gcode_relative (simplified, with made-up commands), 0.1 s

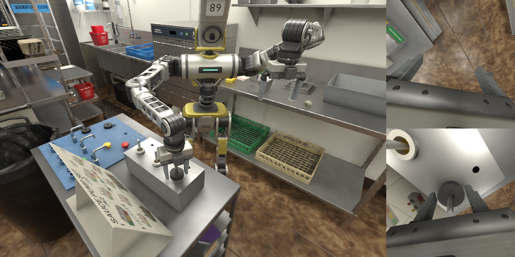R 575 -168 134, 0 0 -100, -31 95 0, 61. L 452 199 372, 0 0 -100, 0 100 0, 110. Base. Camera 1055 -130 646, -83 4 -55, 5 100 0

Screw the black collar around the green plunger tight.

G4 P0
